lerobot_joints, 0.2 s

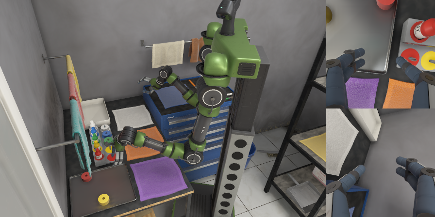R joints 16 -6 134 2 -100 -3, 537 -339 231, 91 -19 -37, 36 -8 93, 60, tips 0 -39 146, 12 38 147, -12 38 147. L joints 7 2 112 29 -79 112, 559 248 93, 29 18 -94, 54 -84 1, 61, tips 0 40 146, 12 -39 147, -12 -39 146. Torso joints 713. Base. Camera 134 1126 1104, 14 -81 -58, -99 -17 0
{"right_j1.pos": 16.1, "right_j2.pos": -6.0, "right_j3.pos": 134.4, "right_j4.pos": 2.1, "right_j5.pos": -100.3, "right_j6.pos": -2.9, "right_grip.pos": 48, "right_thumb_x.pos": 0.0, "right_thumb_y.pos": -39.4, "right_thumb_z.pos": 145.5, "right_index_x.pos": 11.5, "right_index_y.pos": 38.0, "right_index_z.pos": 146.9, "right_middle_x.pos": -11.5, "right_middle_y.pos": 38.0, "right_middle_z.pos": 146.9, "left_j1.pos": 7.3, "left_j2.pos": 1.5, "left_j3.pos": 111.9, "left_j4.pos": 28.9, "left_j5.pos": -79.1, "left_j6.pos": 111.5, "left_grip.pos": 49, "left_thumb_x.pos": 0.0, "left_thumb_y.pos": 39.7, "left_thumb_z.pos": 145.8, "left_index_x.pos": 11.5, "left_index_y.pos": -38.6, "left_index_z.pos": 146.8, "left_middle_x.pos": -11.5, "left_middle_y.pos": -38.6, "left_middle_z.pos": 146.5, "t1.pos": 713.0, "forward.pos": 0.0, "left.pos": 0.0, "turn_left.pos": 0.0}

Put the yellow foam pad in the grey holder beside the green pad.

{"right_j1.pos": 16.0, "right_j2.pos": -6.0, "right_j3.pos": 134.3, "right_j4.pos": 2.1, "right_j5.pos": -100.3, "right_j6.pos": -2.9, "right_grip.pos": 47, "right_thumb_x.pos": 0.0, "right_thumb_y.pos": -39.2, "right_thumb_z.pos": 146.3, "right_index_x.pos": 11.5, "right_index_y.pos": 37.6, "right_index_z.pos": 146.8, "right_middle_x.pos": -11.5, "right_middle_y.pos": 37.6, "right_middle_z.pos": 146.8, "left_j1.pos": 12.0, "left_j2.pos": 1.5, "left_j3.pos": 111.4, "left_j4.pos": 24.9, "left_j5.pos": -76.4, "left_j6.pos": 116.7, "left_grip.pos": 49, "left_thumb_x.pos": 0.0, "left_thumb_y.pos": 39.9, "left_thumb_z.pos": 145.9, "left_index_x.pos": 11.5, "left_index_y.pos": -38.4, "left_index_z.pos": 146.9, "left_middle_x.pos": -11.5, "left_middle_y.pos": -38.7, "left_middle_z.pos": 146.4, "t1.pos": 713.0, "forward.pos": 0.1, "left.pos": 0.0, "turn_left.pos": 0.0}
